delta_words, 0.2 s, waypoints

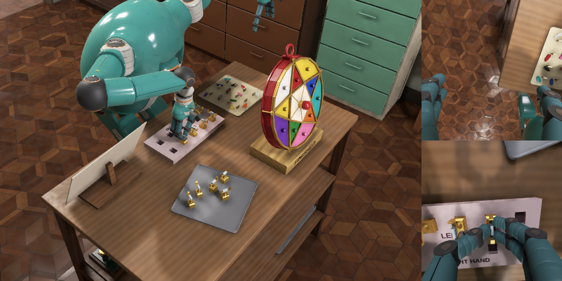R -77 1028 1126, -3 100 -2, -63 -3 -77, 0, tips 0 -9 145, 12 8 147, -12 8 147. L 234 879 1672, 1 100 -1, -50 0 -87, 126, tips 0 75 145, 12 -74 147, -12 -74 147. Base. Camera 1090, 1 68 73, 100 -2 0

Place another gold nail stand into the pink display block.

R right 0 open 5t500497500i500503500m500502500 L right 0
